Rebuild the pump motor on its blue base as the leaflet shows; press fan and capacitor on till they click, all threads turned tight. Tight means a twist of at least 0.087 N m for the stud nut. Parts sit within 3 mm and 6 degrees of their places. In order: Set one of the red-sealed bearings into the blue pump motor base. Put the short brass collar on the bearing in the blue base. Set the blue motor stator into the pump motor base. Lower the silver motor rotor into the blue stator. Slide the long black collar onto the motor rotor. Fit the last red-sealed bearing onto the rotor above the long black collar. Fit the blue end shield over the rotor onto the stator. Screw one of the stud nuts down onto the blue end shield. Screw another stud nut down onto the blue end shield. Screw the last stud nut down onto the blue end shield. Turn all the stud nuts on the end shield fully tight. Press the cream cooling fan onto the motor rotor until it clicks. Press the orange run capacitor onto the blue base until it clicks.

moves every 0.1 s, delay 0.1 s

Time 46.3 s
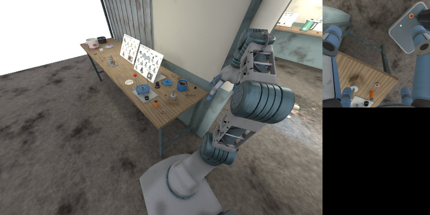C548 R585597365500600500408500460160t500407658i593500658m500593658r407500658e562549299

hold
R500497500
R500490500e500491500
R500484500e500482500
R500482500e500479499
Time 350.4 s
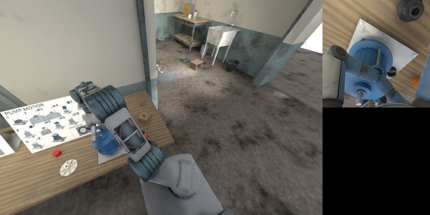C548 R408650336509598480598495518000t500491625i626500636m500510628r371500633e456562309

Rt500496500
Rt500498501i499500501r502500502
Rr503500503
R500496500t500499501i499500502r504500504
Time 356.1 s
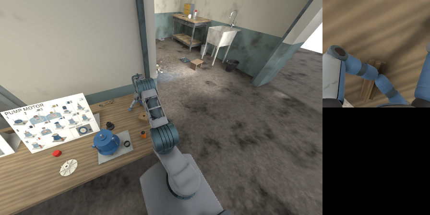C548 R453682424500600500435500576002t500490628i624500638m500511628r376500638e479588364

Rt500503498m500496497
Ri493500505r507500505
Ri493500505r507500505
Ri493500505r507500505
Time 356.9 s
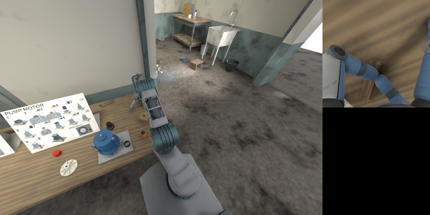C548 R453682424500600500435500576002t500490627i617500644m500511628r383500644e479588364

Ri504500497r496500497
Ri504500497
Ri501500499
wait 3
R500499500
R500496500
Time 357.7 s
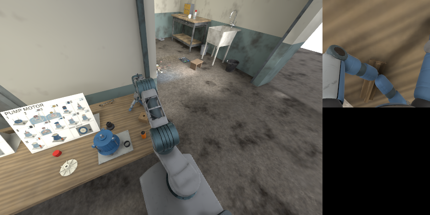C548 R453682424500600500435500576002t500490627i621500640m500511628r378500640e479588364

R500493500
R500491500
R500488500
R500484500
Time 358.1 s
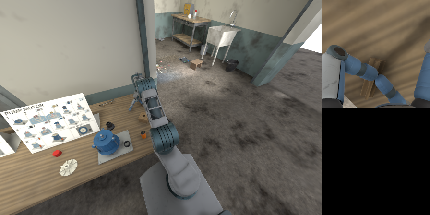C548 R453680424500600500435500576002t500490627i621500640m500511628r378500640e479587363

R500482500
R501482500
R500485501
R500489500
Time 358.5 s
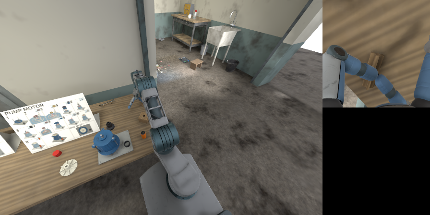C548 R453673424500600500435500576002t500490627i621500640m500511628r378500640e480584362

R500494500
hold
hold
hold
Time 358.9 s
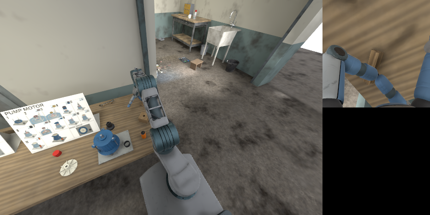C548 R453670424500600500435500576002t500490627i621500640m500511628r378500640e480582361

R492493489500488500500
R484485476500476500500
R476477463500464499500
R472474457501457499500
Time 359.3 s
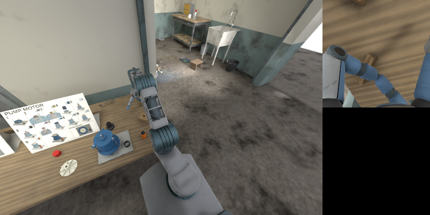C548 R449666418500600500419500559002t500490627i621500640m500511628r378500640e479578358

R471472453500454499500
R472472451500453499500
R473473451499453499500
R474474450499453499500
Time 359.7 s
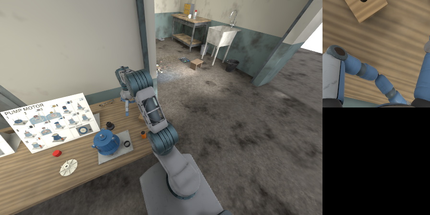C548 R438655398500600502400501495002t500490627i621500640m500511628r378500640e476566343

R475474449499453498500e496482465
R476475448500453498500
R476477447500453498500
R478479447499454498500
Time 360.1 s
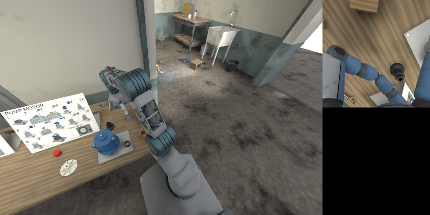C548 R427644376501600503426503433002t500490627i621500640m500511628r378500640e476557329

R479481446499454498500
R479484444499453498500
R480487443499453498500
R481491442499453498500
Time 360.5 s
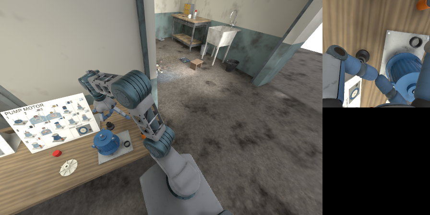C548 R418636353502600504485504401002t500490627i621500640m500511628r378500640e477553317

R482496441499453498500
R482501441499453498500
R483508443499454498500
R484513445499456498500
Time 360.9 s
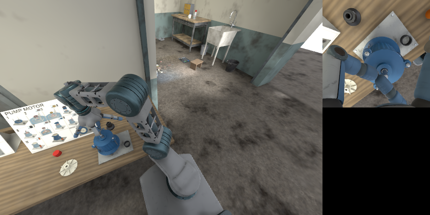C548 R411635328502600504552503414002t500490627i621500640m500511628r378500640e477552308

R487514454499463498500
R491512466499472498500
R496507482499485499500
R499503494499495500500
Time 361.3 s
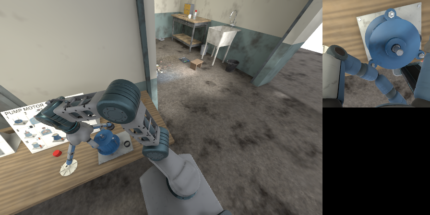C548 R406641311504600505586499449002t500490627i621500640m500511628r378500640e472552302

R500500500
hold
hold
hold
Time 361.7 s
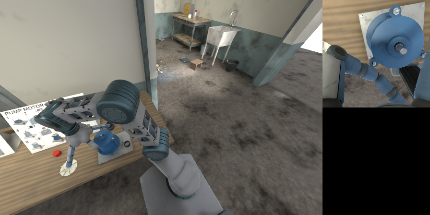C548 R406641310503600504587499450002t500490627i621500640m500511628r378500640e472553302

R499506501
R498512501
R499513501
R500510500
